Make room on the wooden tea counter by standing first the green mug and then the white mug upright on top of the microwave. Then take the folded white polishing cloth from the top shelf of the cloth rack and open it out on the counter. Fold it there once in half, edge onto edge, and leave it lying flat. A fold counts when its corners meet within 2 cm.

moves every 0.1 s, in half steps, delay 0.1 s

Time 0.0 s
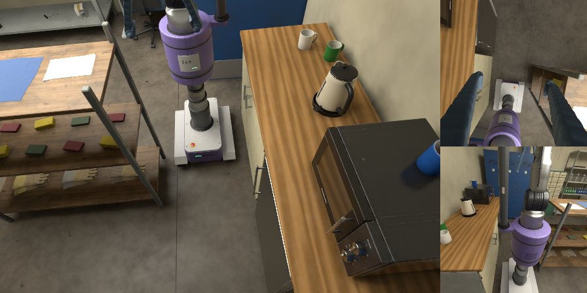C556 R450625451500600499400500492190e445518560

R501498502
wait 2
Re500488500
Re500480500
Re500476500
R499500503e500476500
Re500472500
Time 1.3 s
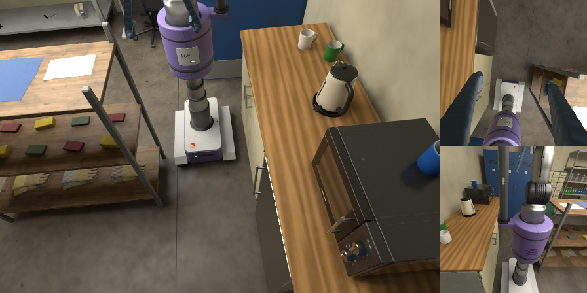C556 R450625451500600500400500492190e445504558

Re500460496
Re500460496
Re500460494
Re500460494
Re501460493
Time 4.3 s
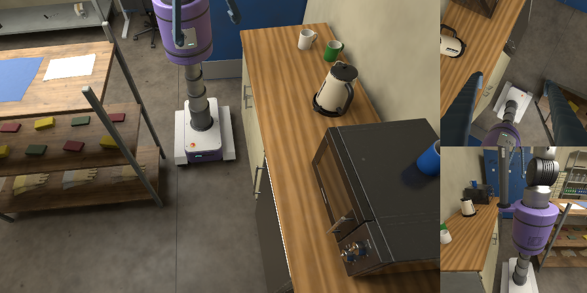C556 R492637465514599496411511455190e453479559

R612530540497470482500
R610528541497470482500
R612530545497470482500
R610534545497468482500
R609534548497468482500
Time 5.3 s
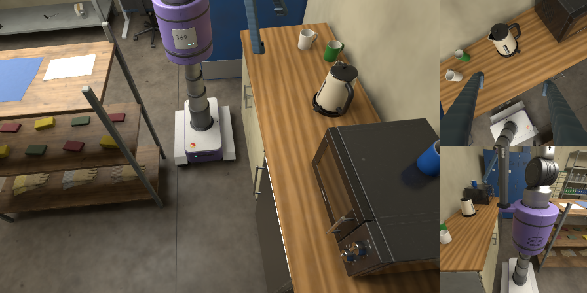C556 R552657490537593505456522413179e471484550

R598540563497468482490
R597542566497468482500
R593544568497468482489
R588546572497468482500
R583546574497466482489
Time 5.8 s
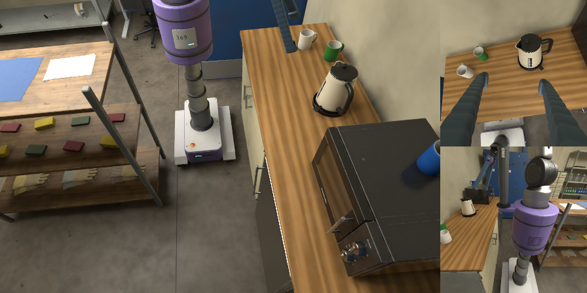C556 R578669508545588514487521403153e488491542

R579548576497466482500
R579548576497466482489
R578550574497466482500
R577552572497466482487
R577554570497466482500
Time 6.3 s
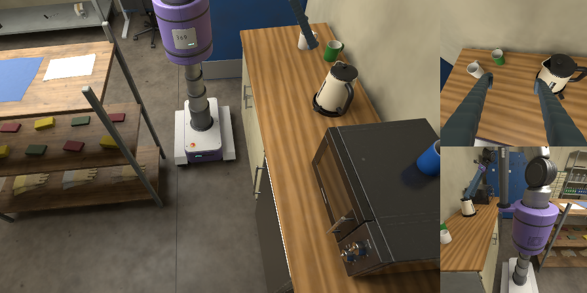C556 R599684528550583526522517404126e508504536

R576558568497468482500
R575562566498470484500
R576564564496472486500
R577568566496474486500
R576572564496478486500
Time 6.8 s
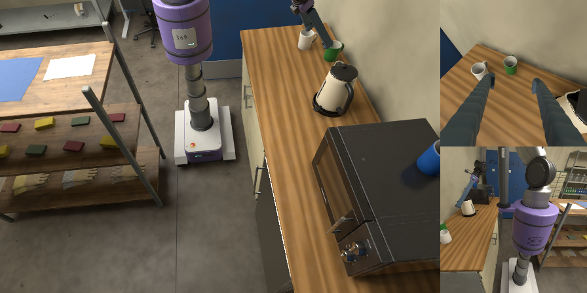C556 R620701547550578538551509414118e532523532

R574574558499478487500
R572572554499478487500
R562564546497482488500
R550550538498488490500
R532532526499492492500
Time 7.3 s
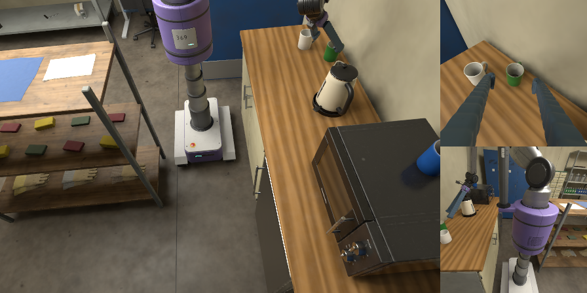C556 R638720561547575546568503426118e551544533

R521520513498496494500
R510508504498498496500
hold
hold
hold
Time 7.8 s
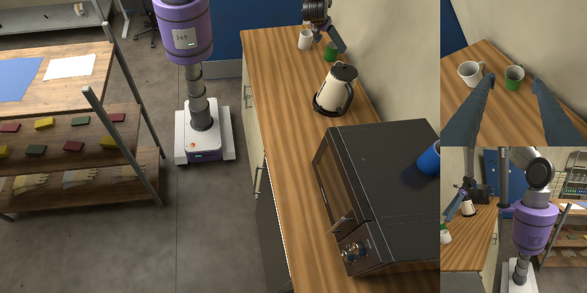C556 R642724564548574548570500429118e553547534

hold
hold
R500494500
hold
hold
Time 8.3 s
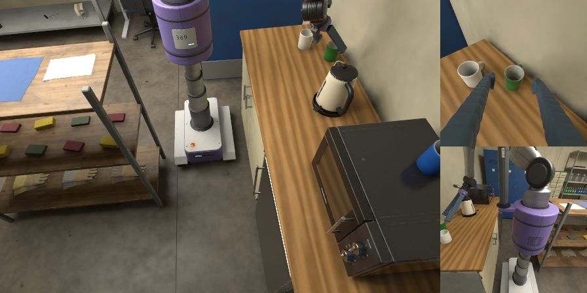C556 R642724564548574547570500429118e553547534

hold
R503506507
R510516513
R520530522
R526544531
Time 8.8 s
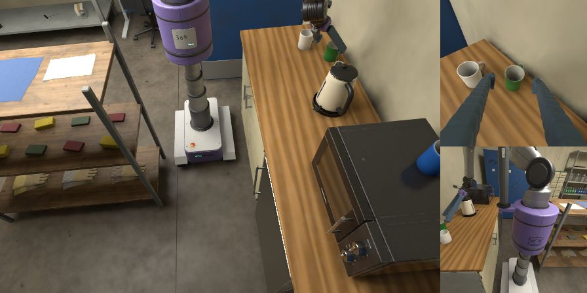C556 R644727566548574548570500429118e556550535

R531552537
R534552536
R532548535
R527542530
R520530522
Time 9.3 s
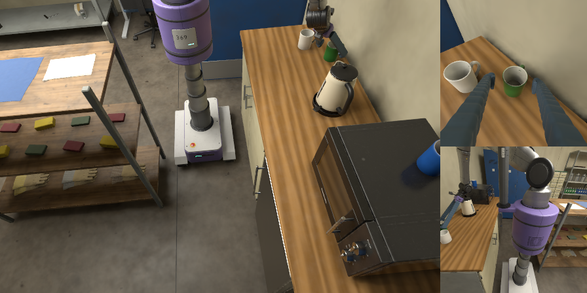C556 R652741575547574548571501429118e565564540

R512518514
R507506506
hold
hold
R498498501500500500460
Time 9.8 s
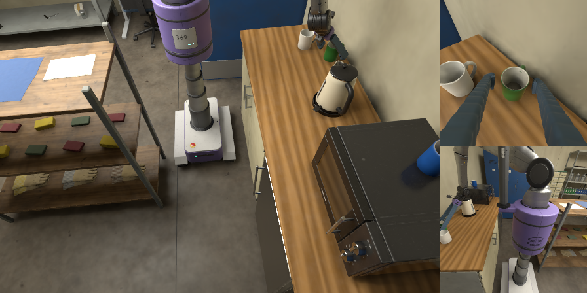C556 R655745577548574548570500429118e567566542

R498498501500500500460
R500498500500500500460
R501498502500500500460
R501498502499500498490
R501498502499500498490
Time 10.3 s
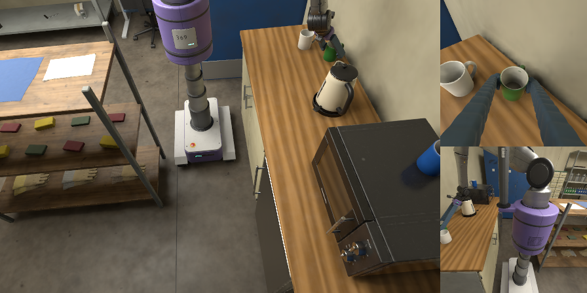C556 R654745577548574548570501429080e567566542

R501498502500502500490
hold
hold
hold
hold
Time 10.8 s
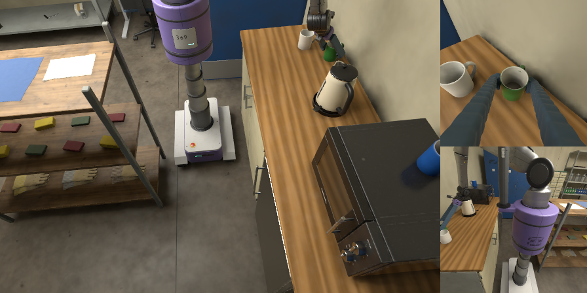C556 R655745577548574547570501428080e567566542

R496486502
R494472500
R487446501
R483420501500502500500
R476396495500504500500
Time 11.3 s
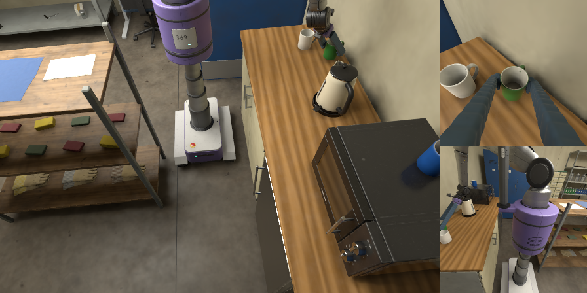C556 R653737577549574547569500428080e563556543

R473382487501504502500
R475380471501506502500
R478382457501508502500
R480388441503510501500
R483394427502512499500
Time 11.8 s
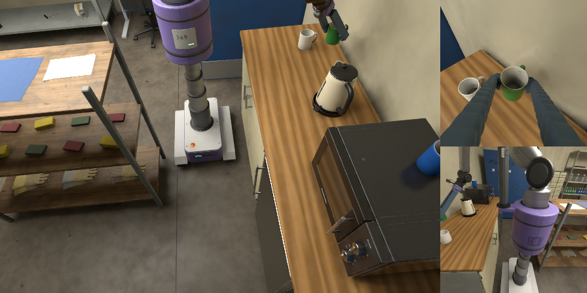C556 R646707570552574542563500423080e545530544

R485402417500514500500
R485408411500514500500
R486414404500514500500
R488422399500514500500
R490434392500516500500
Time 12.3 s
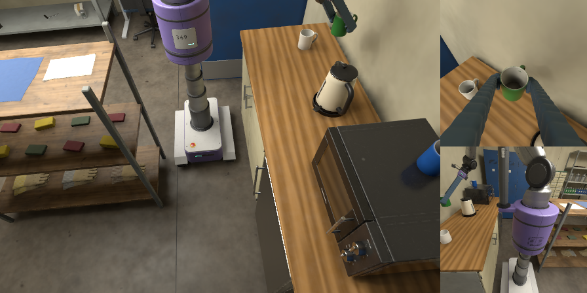C556 R642682545558574536553500415080e527515539

R490442387498518501500
R490452383498524501500
R491460378498528501500
R493470378497528499500
R494478375497528499500
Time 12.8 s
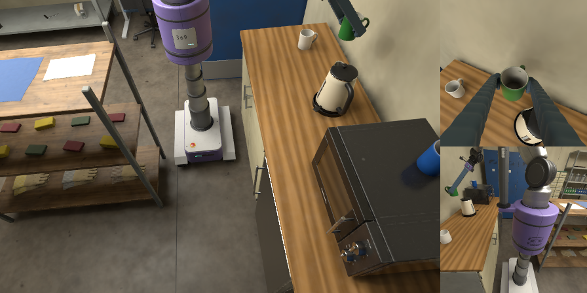C556 R639669513563574524535501406080e516510532

R495486374498528501500
R494490375498528501500
R494492375497528499500
R494492375497526499500
R493492373498526501500
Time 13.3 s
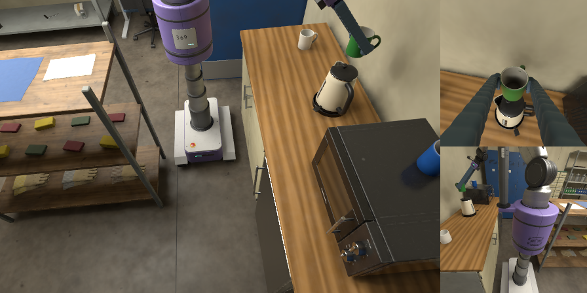C556 R637667478567574508510501401080e511513523

R495492372498528501500
R495490374497528499500
R495490374497528499500
R495490374497528499500
R495492374496528500500
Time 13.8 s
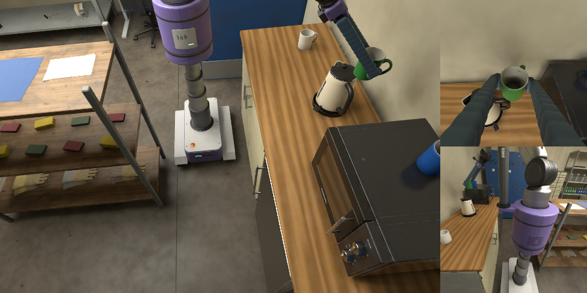C556 R635665443566574492486501401080e510519513

R494492375496526500500
R494490375497526499500
R495490374497528499500
R495490372496528500500
R496490376496528500500
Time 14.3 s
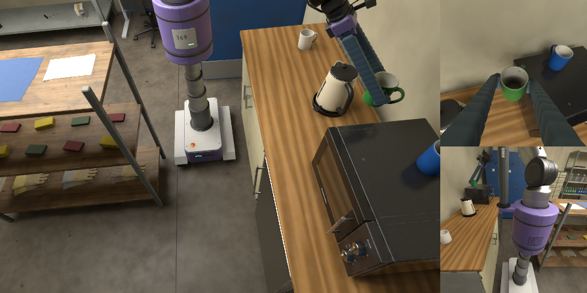C556 R633665407562575476463501407080e511528503

R496490376497528499500
R497490373497528497500
R497490372495526498500
R496490376495526498500
R499494382495526498500
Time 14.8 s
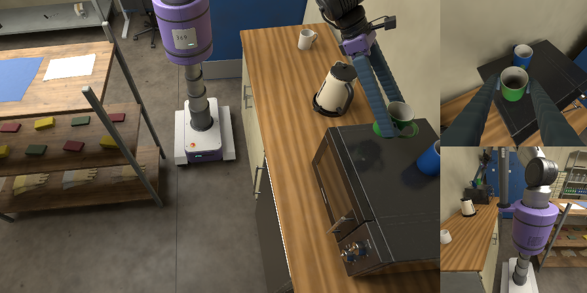C556 R631663372554575462442501419080e515544492

R498506397495522498500
R497520415495518498500
R499534435
R500540452
R500534470
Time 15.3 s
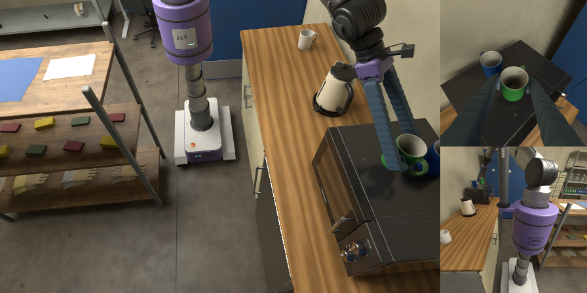C556 R629669348548575454430501428080e519565482

R499520483
R498506496
hold
hold
hold
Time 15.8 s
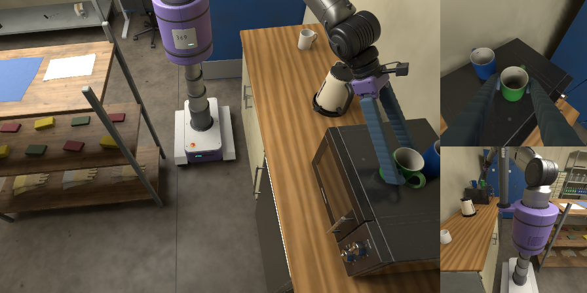C556 R629675344548574453430500428080e519569480

hold
R500492506
hold
hold
hold
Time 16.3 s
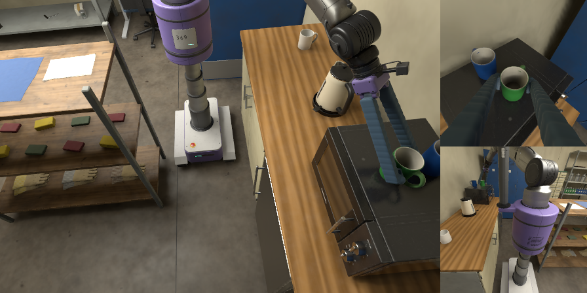C556 R629674344548574453430500428080e519568480

hold
R499496503
R497500503
R499504503
R499506503
R499506503
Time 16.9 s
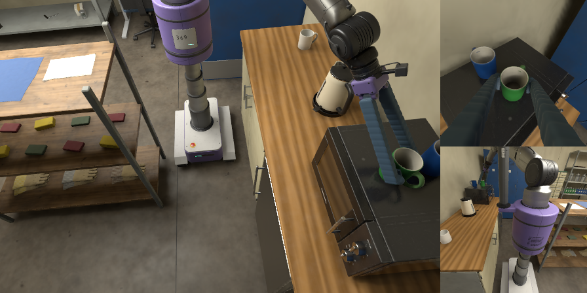C556 R629676344548574453430500428080e519569480

R498506505
R499494503
hold
hold
hold
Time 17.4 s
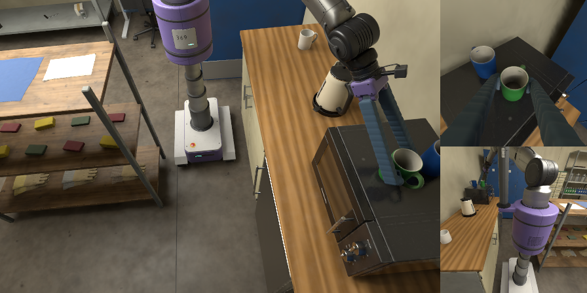C556 R629676344548574453430500428080e519570480

hold
hold
R499494503500500500537
hold
hold
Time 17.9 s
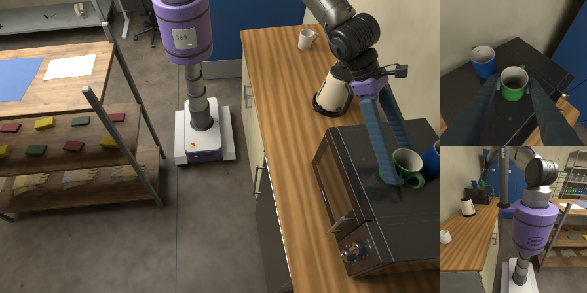C556 R629676344548574453430500428080e519569480

hold
hold
hold
hold
hold
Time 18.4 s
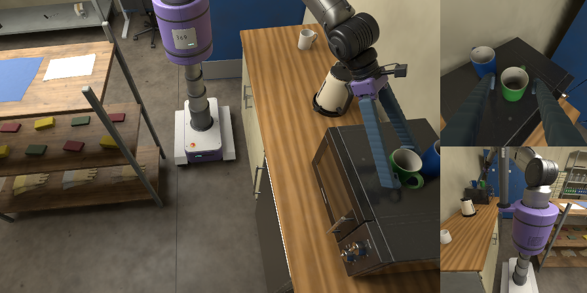C556 R629676344549574453430500428117e519569480

R498492505
R495482509
R488462514
R481440521
R473424535
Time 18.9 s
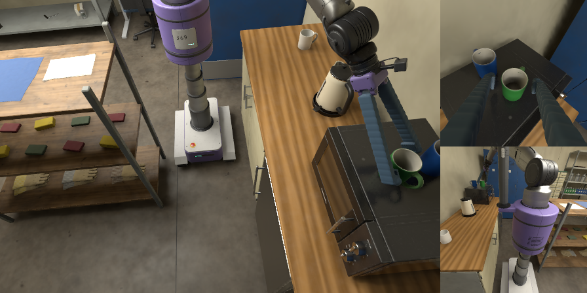C556 R627669347549573452430500428117e517561483

R468412552
R469420576502494504500
R473444602502480506500
R481474616503470507500
R488498622503468507500
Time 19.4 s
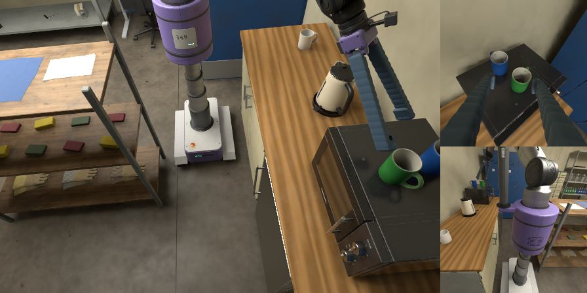C556 R619653368552574457439497421117e508533496

R492512627503468507500
R493514630505466507500
R493514629505466507500
R492516627504468505500
R495516628504468505500
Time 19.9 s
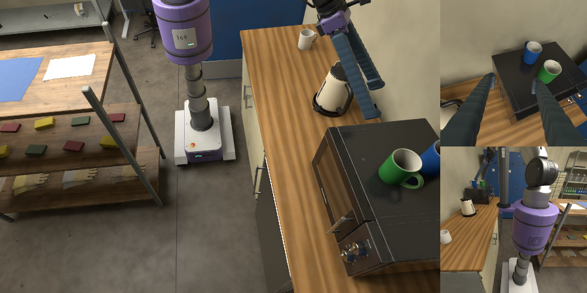C556 R617657402558576472463494407117e502519506

R493514630503466507500
R493514629503466507500
R493516629505466507500
R495518628505466507500
R494518626503464507500
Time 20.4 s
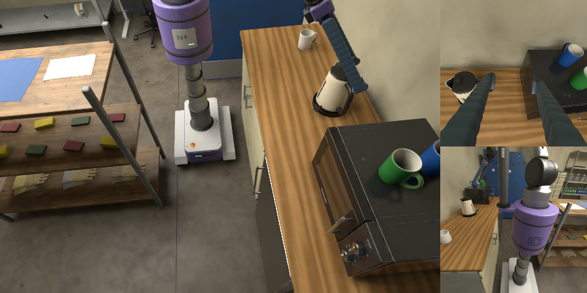C556 R614662436559580489492493401117e500511515

R496520627503464507500
R496522627503464507500
R496522625502464506500
R497524624504466505500
R500524626504470505500
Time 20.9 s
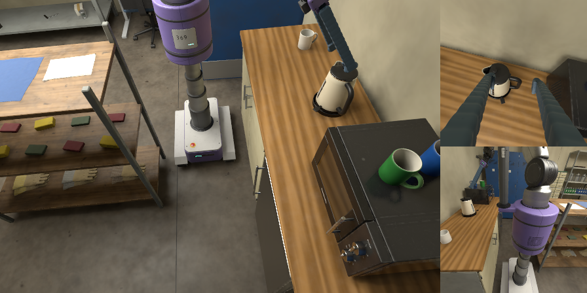C556 R613669470556583507523493403117e502508522

R501526623502474506500
R499526624502476506500
R499528624502476506500
R502530620502476506500
R506532619503476503500
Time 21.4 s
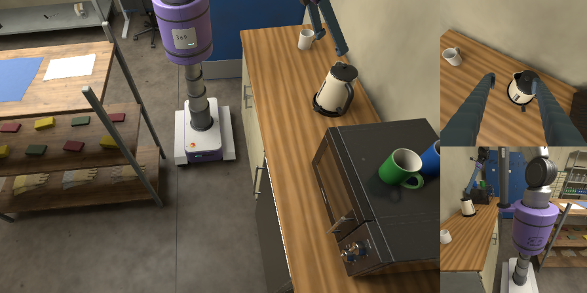C556 R613677503549585518544494410117e509506532

R505534621503476503500
R504536620502474504500
R508536618502474504500
R505538617502476506500
R503540616502476506500
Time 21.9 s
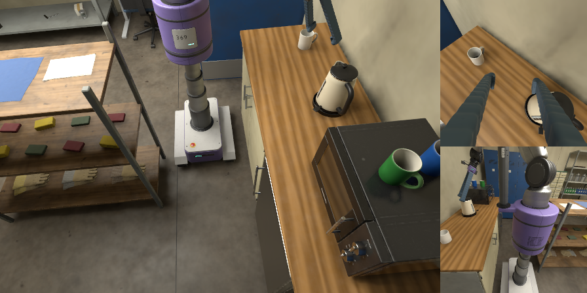C556 R615688535540587528563497423117e520509541

R503544616502474504500
R504546613503478503500
R501548612503484501500
R498550611503488501500
R496554610502490499500
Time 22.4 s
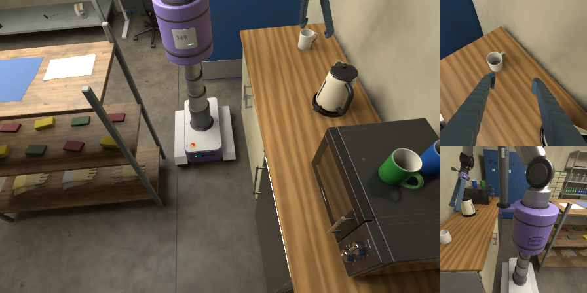C556 R616701566531588535576499435117e533515551

R497558607502492499500
R495558604502494499500
R493552594503494501500
R495544578
R497534555500496500500
